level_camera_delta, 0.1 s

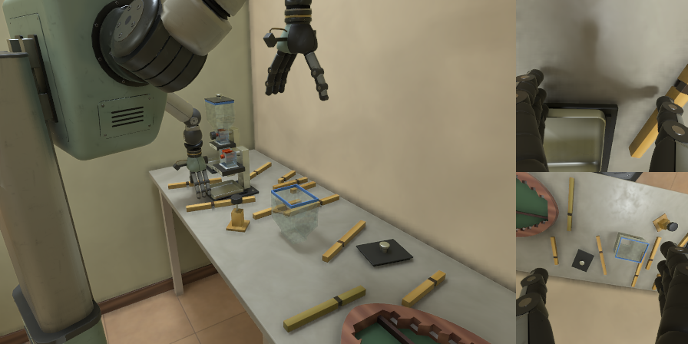R 89 140 852, 0 100 0, -69 0 72, 126, tips 0 -75 145, 23 74 147, 0 74 147, -23 74 147. L -281 621 1389, -2 100 6, -48 -6 88, 126, tips 0 76 145, 23 -74 147, 0 -74 147, -23 -74 147. Base. Camera 1441, -1 38 93, 100 4 0

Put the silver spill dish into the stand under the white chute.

R500500500500500500500 L504500502500500500500t500500500i500501500m500501500r500501500
